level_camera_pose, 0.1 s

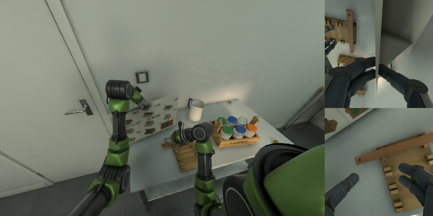R 75 602 391, -11 92 37, 99 10 6, 65, tips 0 -42 146, 12 40 147, -12 40 147. L -85 422 510, 48 83 29, -42 -7 90, 0, tips 0 4 143, 12 -10 146, -12 -9 146. Base. Head -20 41. Camera 723, 0 66 75, 100 0 0
R519651348489592537599510506065t500500500i500500500m500500500 L479605377548583529458493590000t500500500i500500500m500500500 B500500500 E500500

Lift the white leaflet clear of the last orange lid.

R519651348489592537599509506066 L467605374548583528458493590000t500473482i500525487m500524488
